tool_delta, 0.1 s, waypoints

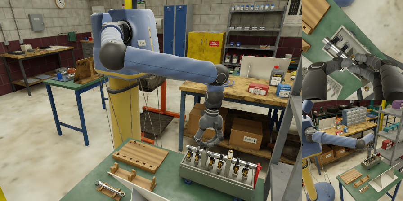R 264 589 772, -1 100 0, 98 1 21, 0, tips 0 -13 160, 15 14 162, -15 0 156. Camera 763, -1 41 91, 100 2 0

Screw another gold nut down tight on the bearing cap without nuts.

R501498502500500546501t500517488i500481489m500497498
